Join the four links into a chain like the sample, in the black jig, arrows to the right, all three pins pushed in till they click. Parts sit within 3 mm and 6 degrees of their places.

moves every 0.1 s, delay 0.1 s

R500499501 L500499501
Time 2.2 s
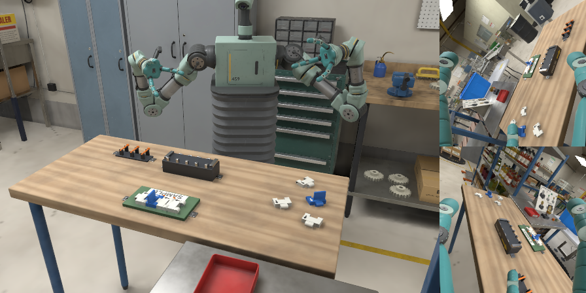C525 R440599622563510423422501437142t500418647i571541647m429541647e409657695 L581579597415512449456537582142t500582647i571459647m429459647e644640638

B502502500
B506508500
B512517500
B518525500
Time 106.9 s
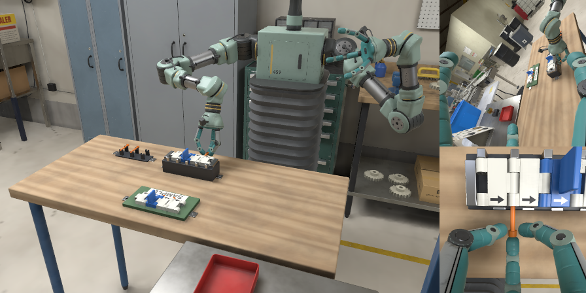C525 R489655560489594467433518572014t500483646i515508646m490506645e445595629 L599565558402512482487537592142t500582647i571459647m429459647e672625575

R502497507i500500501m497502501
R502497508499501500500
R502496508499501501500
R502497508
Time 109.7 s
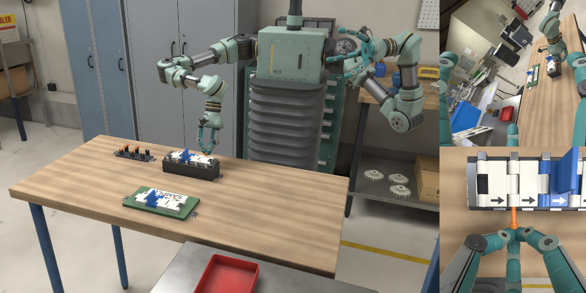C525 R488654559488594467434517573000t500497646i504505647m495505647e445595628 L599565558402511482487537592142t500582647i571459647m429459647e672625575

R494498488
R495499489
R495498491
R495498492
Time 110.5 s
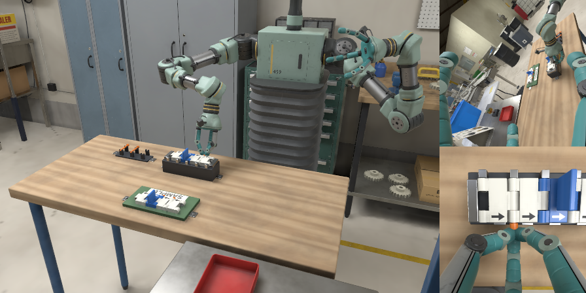C525 R487654555488594467434518573000t500497646i504505647m495505647e446595626 L599565558402511481487537592142t500582647i571459647m429459647e672625575

R496498493
hold
hold
R499498502
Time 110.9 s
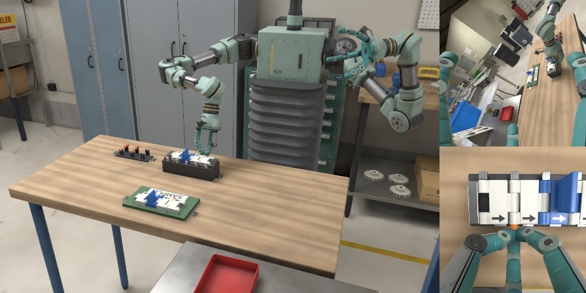C525 R487654554488594467434517573000t500497645i504506647m495505647e447595626 L599565558402511481487537592142t500582647i571459647m429459647e672625575

R501498509t500527479i465477463m535478464
R500497513t500518486i474482475m526483475
R497495516t500499496i495494492m506495492
R486490520t500486500i511505499m490505499
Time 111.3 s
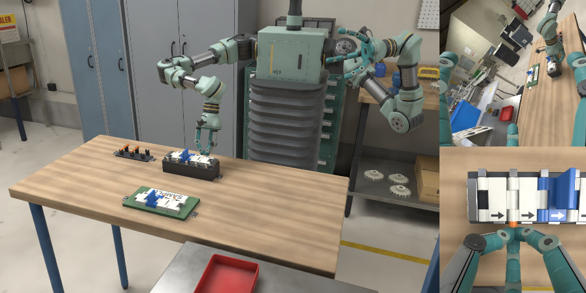C525 R487654556488593466434518573000t500495646i505504647m494503646e446595627 L599565557402512481487536592142t500582647i571459647m429459647e672625575

R473486524501500500500t500486501i513507501m488507501
R456483528501500501500
R442483530502501501500
R432486532502501502500
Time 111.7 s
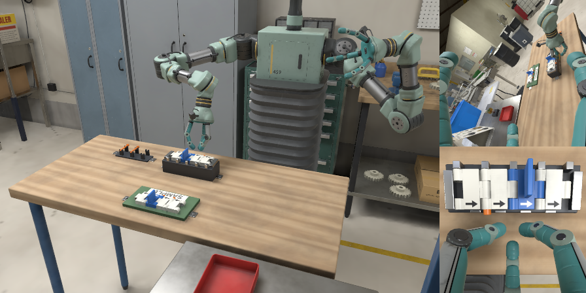C525 R474649564487593467434517573023t500480646i517510647m483509646e439590640 L599565558402512481487537592142t500582647i571459647m429459647e672625575

R427489533502501502500t500499500
R424493534
R424497534501501501500
R424502534500500500500
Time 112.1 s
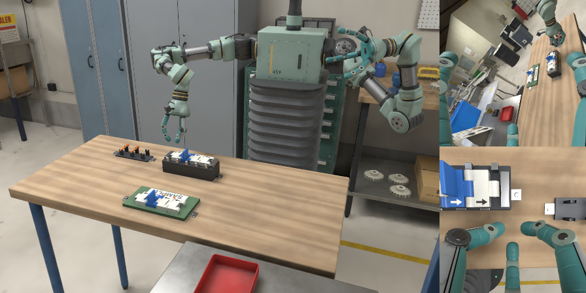C525 R452647573485594469434514574025t500480646i518510647m482510647e434587654 L599565558402512482487537592142t500582647i571459647m429459647e672625575

R425507533498500500500
R430512531497499499500
R438517528
R452519522498499499500
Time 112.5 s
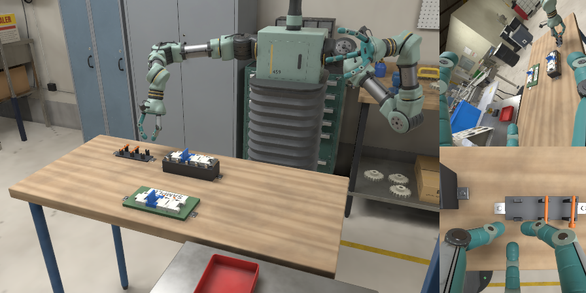C525 R425651583487593467434517573025t500479646i518510647m482510647e432586672 L598565558402512482487537592142t500582647i571459647m429459647e672625575

R466519516
R480516509
R491511505499500500500
R498506502
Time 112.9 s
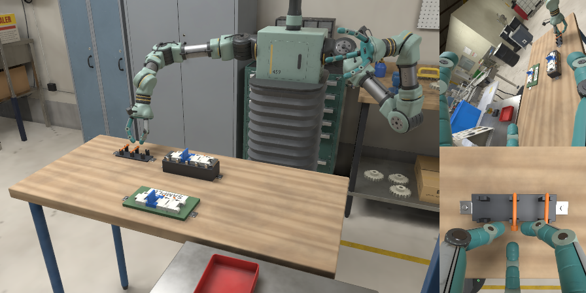C525 R416657586488593466433518572025t500479646i518510647m482510647e432587675 L598565558402512481487537592142t500582647i571459647m429459647e672625575

hold
hold
R501499501
hold
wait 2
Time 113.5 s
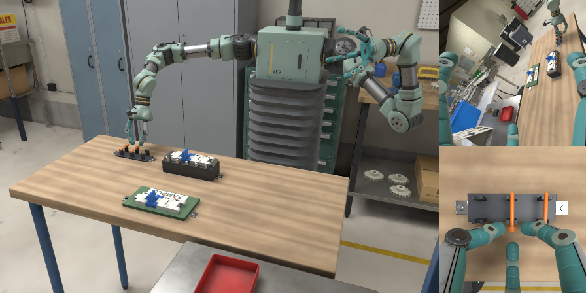C525 R416658586488593465433518572025t500479646i518510647m482510647e432588675 L598565558402512481487537592142t500582647i571459647m429459647e672625575

hold
R502498500
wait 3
R502503501
R502508502
R502511502
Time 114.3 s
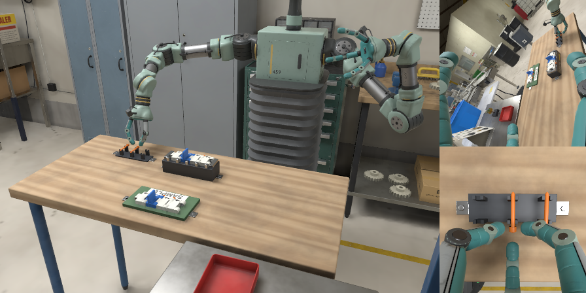C525 R416658586488593465433518572025t500479646i518510647m482510647e432588675 L598565558402512481487537592142t500582647i571459647m429459647e672625575

R501510501i499499500m501500500
R501507501500501500500t500503499i495497498m505497498
Rt500503500i497498500m503498500
Rt500504500i496498500m504498500
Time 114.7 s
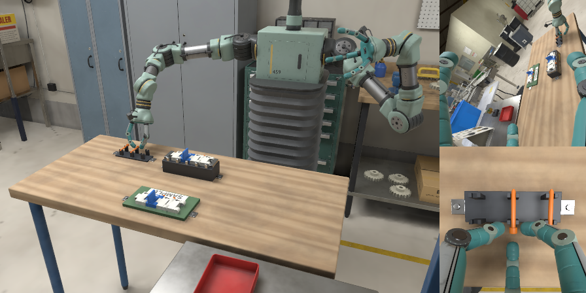C525 R416661586488593466434518573023t500480646i517510647m483509646e432589675 L598565558402512481487537592142t500582647i571459647m429459647e672625575

Rt500503501i497498501m503499501
R501498500t500504500i496498500m504498500
R501497500t500504500i495497500m504498500
Rt500505500i495497500m504497500
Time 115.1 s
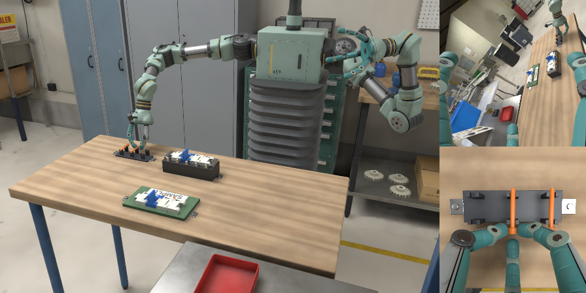C525 R416662586488593466434518573012t500485647i512507647m488507647e432589675 L598565558402512481487537592142t500582647i571459647m429459647e672625575

Rt500499500i500499499m504497500
R501497501m504497500
Rt500499499m505497500
Rt500502499i497498499m501500499
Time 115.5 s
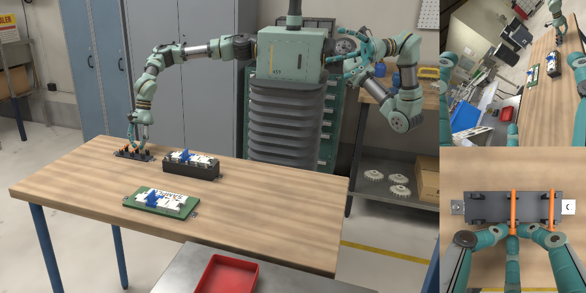C525 R416662586488593466434518573009t500485647i512507647m492504647e432589675 L598565558402512481487537592142t500582647i571459647m429459647e672625575

R501497501t500506497i492495496m505497496
Rt500510496i488493494m508495494
Rt500510496i488492493m509495494
hold
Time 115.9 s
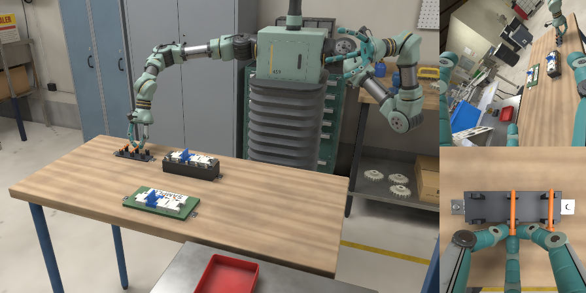C525 R416661586488593466434518573003t500487646i510507646m496502645e432589675 L598565558402512481487537592142t500582647i571459647m429459647e672625575

Rt500507497i491492495m505498497
hold
hold
R502495501m504497497
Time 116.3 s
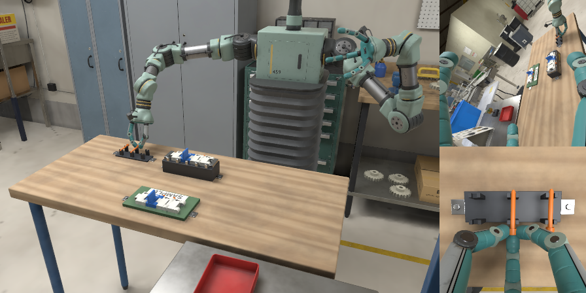C525 R416661586488593466434518573003t500487646i509507647m497502644e432589675 L598565558402512481487537592142t500582647i571459647m429459647e672625575

R505490500
R513483497
R524477494501500501500
R539474490502500501500i492491494m505498497e499493490
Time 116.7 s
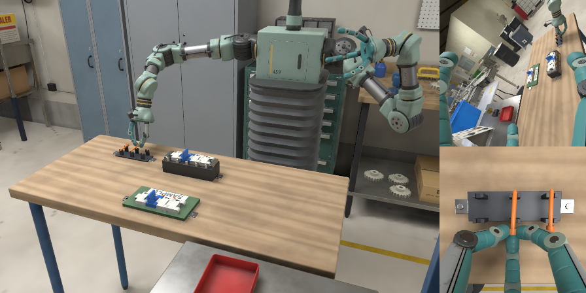C525 R417659586488593466434518573003t500487646i509507647m496502644e432588675 L598565558402512482487537592142t500582647i571459647m429459647e672625575

R553474487502500502500e499494481
R565477484502500502500e499494475
R571482482502501501500e500499467
R574487481502500500500
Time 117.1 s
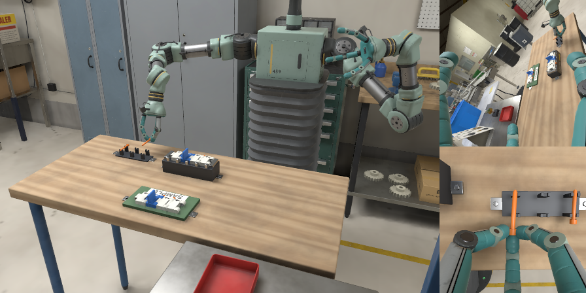C525 R433651583486594467434516573003t500487646i509507646m496502644e432586671 L598565558402512481487537592142t500582647i571459647m429459647e672625575

R575492481501500499500
R576498482499499499500i493490494
R575503482498499498500
R569508483498499498500
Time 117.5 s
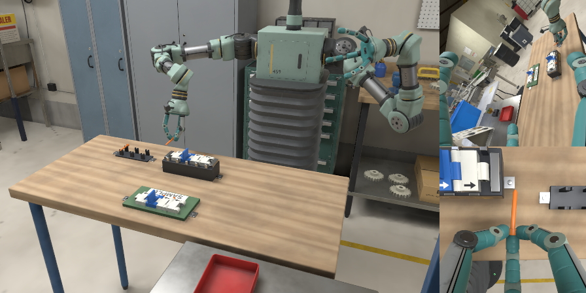C525 R460649576486594468434515573003t500487646i509506646m497502644e434588654 L599565558402512481487537592142t500582647i571459647m429459647e672625575

R559510483498499498500
R544511484
R530511487i492490494m504499498
R516509490499499500500
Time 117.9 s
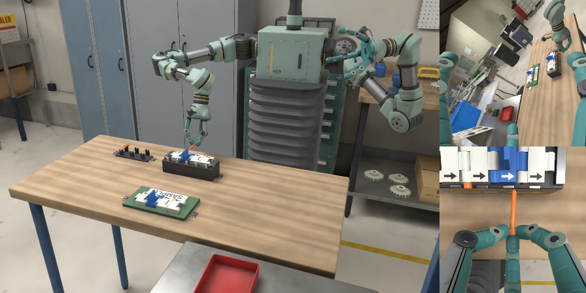C525 R478652572488593467433517573003t500487646i510506646m497502644e437592644 L599565558402512481487537592142t500582647i571459647m429459647e672625575

R507506494
hold
hold
hold
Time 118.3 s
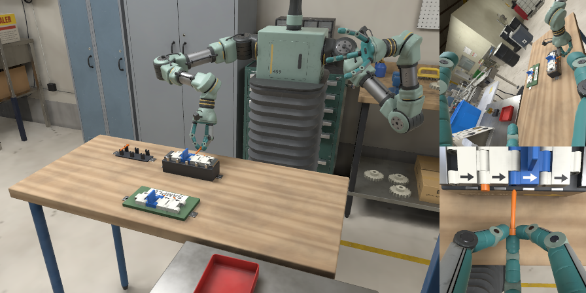C525 R482654569488593466433518572003t500487646i509506646m497502644e439594639 L599565558402512481487537592142t500582647i571459647m429459647e672625575

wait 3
R499499501
hold
hold
Rt500508496i492489493m503499498
hold
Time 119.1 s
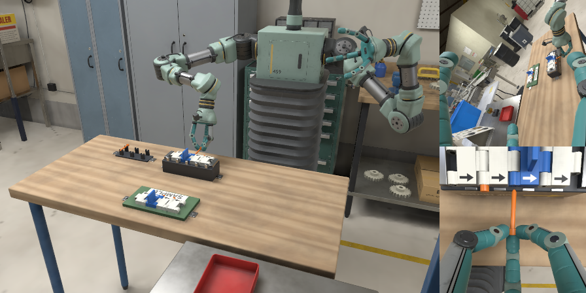C525 R482654569488593466433518572003t500487646i509506646m497502644e439594639 L599565558402512481487537592142t500582647i571459647m429459647e672625575

hold
R500500501497500501500
R500501502494499502500
R500503502492499503500
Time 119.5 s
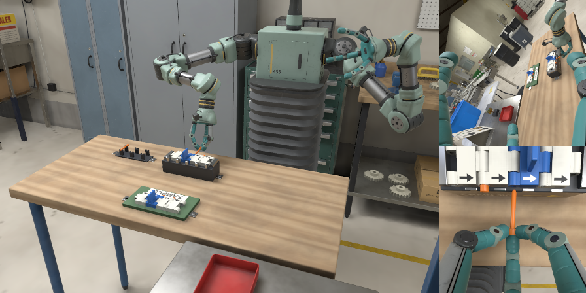C525 R482654569488593465433518572003t500487646i510506646m496502644e439594639 L599565558402512482487537592142t500582647i571459647m429459647e672625575

R500502502492498504500
R500501502494499503500
hold
Ri492489494m502499499
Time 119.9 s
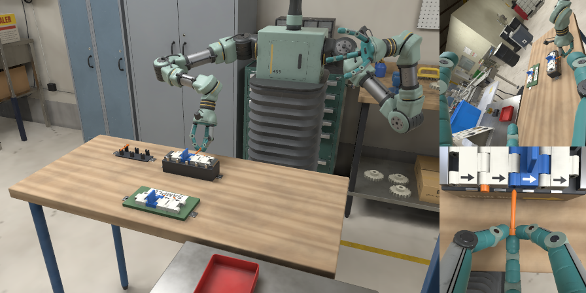C525 R481656569486589457431522569003t500487646i510506646m496502644e439596642 L599565558402512482487537592142t500582647i571459647m429459647e672625575

R500499500499500500500
hold
hold
hold
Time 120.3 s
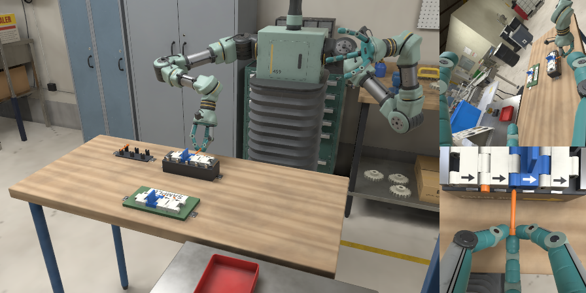C525 R481656569486589456431523569003t500487646i510506646m496502644e439596642 L599565558402512482487537592142t500582647i571459647m429459647e672625575

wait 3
R500499500
R500499499
R499498497
R498499495
R497499494498499501500
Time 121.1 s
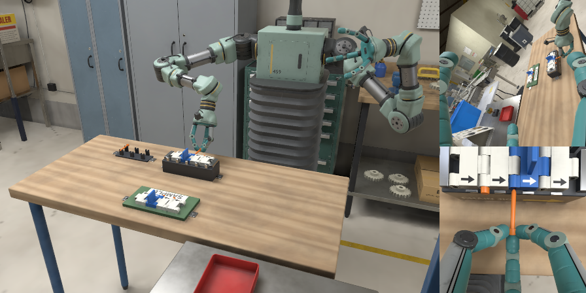C525 R481656568485589456431523569003t500487646i510506646m496502644e439596642 L599565558402512481487537592142t500582647i571459647m429459647e672625575

R497500495
R497501495497499501500
R497500495497499501500
R497500495497499501500
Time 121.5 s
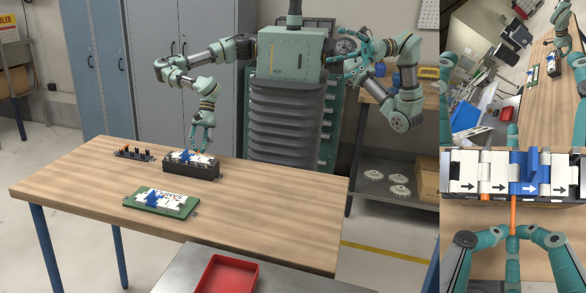C525 R480656566485587454430524567003t500487646i510506646m496502644e439597642 L599565558402512481487537592142t500582647i571459647m429459647e672625575

R497500495
R498500495
R498499495
R500499501t500509496i491488493m503499499
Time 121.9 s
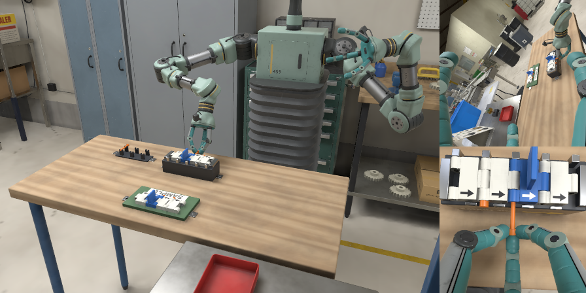C525 R480656564485587452429525566003t500487646i510506646m496502644e439598642 L599565558402512481487537592142t500582647i571459647m429459647e672625575

Rt500510495i491488492m505498498
hold
Rm504498498
hold
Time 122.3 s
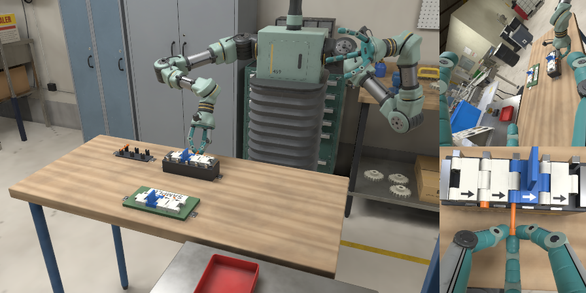C525 R480656564485586452429525566002t500487646i509506646m497502645e439598642 L599565558402512481487537592142t500582647i571459647m429459647e672625575

hold
Rt500509496i491491494m503499499
Rt500504499i496495498m501500500
Rt500499500i501500500m499500500
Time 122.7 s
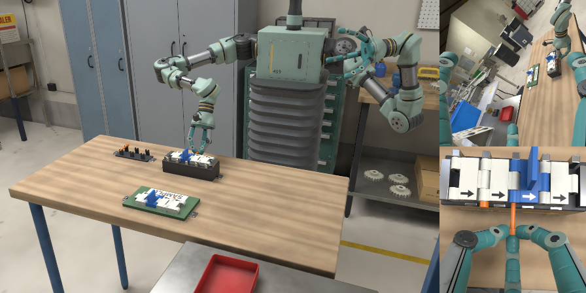C525 R479656564485586452429525566003t500487646i510506646m497502645e439598642 L599565558402512482487537592142t500582647i571459647m429459647e672625575

Rt500498500i502501500m498501500
Rt500497499i502501499m497502499
Rt500496500i503502500m496502500
Rt500494500i506503500m490506501
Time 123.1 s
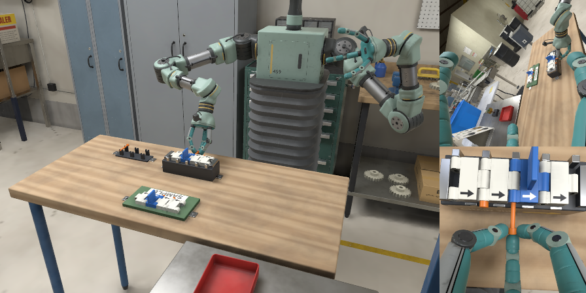C525 R479656564485586452429525566007t500484646i512508646m495503645e439598642 L599565558402512482487537592142t500582647i571459647m429459647e672625575

Rt500496500i505502500m490506502
Rt500499500i503501500m492505502
Rm495503501
hold
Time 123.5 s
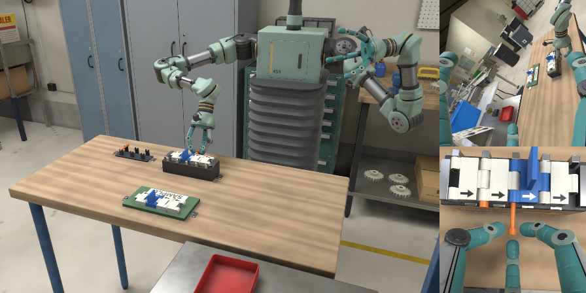C525 R479656564485586452429525566022t500480646i517510646m485509646e439598642 L599565558402512481487537592142t500582647i571459647m429459647e672625575

hold
R501497503
R502496506
R504492510
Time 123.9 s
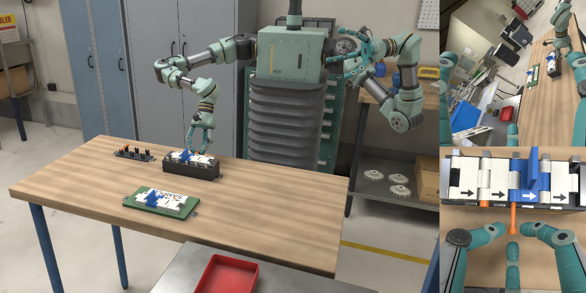C525 R480656564485586452429525566023t500480646i517510646m483510646e439598642 L599565558402512481487537592142t500582647i571459647m429459647e672625575

R506488513
R507479517
R507471519
R507465520
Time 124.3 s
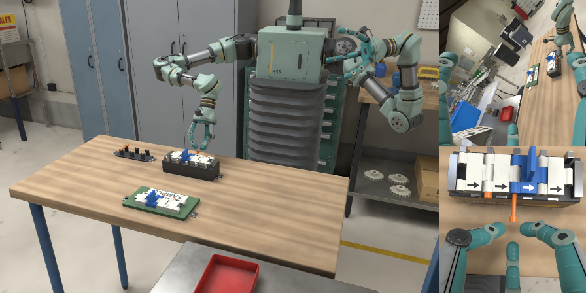C525 R481652568485586452429525566023t500480646i517510646m483510646e438596644 L599565558402512482487537592142t500582647i571459647m429459647e672625575

R507464518
R506469514
R504477510
R502486506
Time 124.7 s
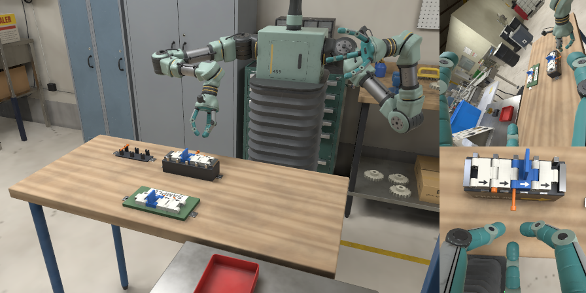C525 R483640574485586452429525566023t500480646i517510646m483510646e436589646 L599565558402512482487537592142t500582647i571459647m429459647e672625575

hold
hold
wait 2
R501503502502501499500t500505500i497498500m504498500
R502507504504501498500
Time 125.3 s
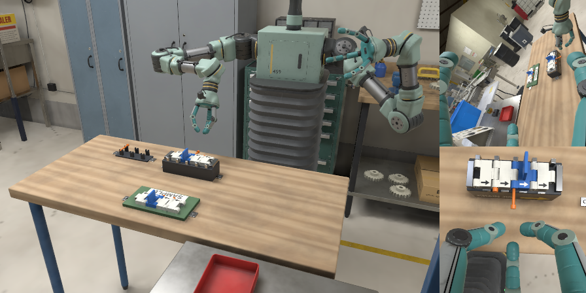C525 R483639575485586452429525566023t500480646i517510646m483510646e436588646 L599565558402512482487537592142t500582647i571459647m429459647e672625575

R503513505507502497500t500505500i497498500m504498500
R503516506509503496500t500505500i496498500m504498500
R503516506509503496500t500505500m504498500
R502514506508503497500t500505500i496498500m504497500
